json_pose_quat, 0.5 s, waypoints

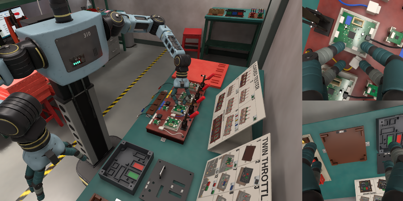R 418 -359 258, 0 0 -100, 0 100 0, 112, tips 19 -66 131, 19 66 131, -19 66 131, -19 -66 131. L 450 290 68, 19 -34 -92, -87 -50 0, 24, tips 19 20 131, 19 -20 131, -19 -20 131, -19 20 131. Base. Camera 787 -400 707, -48 60 -64, 81 59 -5
{"right": {"position": [0.418, -0.359, 0.258], "rotation": [0.001, 0.000, -1.000, 0.000], "gripper": 0.112, "thumb": [0.019, -0.066, 0.131], "index": [0.019, 0.066, 0.131], "middle": [-0.019, 0.066, 0.131], "ring": [-0.019, -0.066, 0.131]}, "left": {"position": [0.450, 0.290, 0.068], "rotation": [0.100, 0.848, -0.491, 0.170], "gripper": 0.024, "thumb": [0.019, 0.020, 0.131], "index": [0.019, -0.020, 0.131], "middle": [-0.019, -0.020, 0.131], "ring": [-0.019, 0.020, 0.131]}, "base": [0.000, 0.000, 0.000]}

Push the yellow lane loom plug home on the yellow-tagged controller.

{"left": {"position": [0.446, 0.291, 0.069], "rotation": [0.163, 0.803, -0.534, 0.207]}}
